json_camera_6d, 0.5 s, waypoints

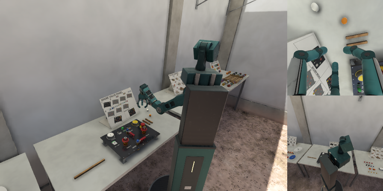R -13 108 1583, -4 91 42, 7 42 -90, 47, tips 0 -31 152, 28 16 152, -28 16 153. Base. Camera 899, 4 -91 -42
{"arm": {"position": [-0.013, 0.108, 1.583], "rotation": [0.997, 0.009, 0.078, 0.067, 0.420, -0.905], "gripper": 0.047, "thumb": [0.000, -0.031, 0.152], "index": [0.028, 0.016, 0.152], "middle": [-0.028, 0.016, 0.153]}, "base": [0.000, 0.000, 0.000]}

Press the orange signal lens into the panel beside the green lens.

{"arm": {"position": [0.058, 0.159, 1.621], "rotation": [0.991, 0.092, -0.100, -0.129, 0.409, -0.903], "gripper": 0.034, "thumb": [0.000, -0.027, 0.152], "index": [0.024, 0.013, 0.152], "middle": [-0.023, 0.013, 0.153]}, "base": [0.000, 0.000, 0.000]}
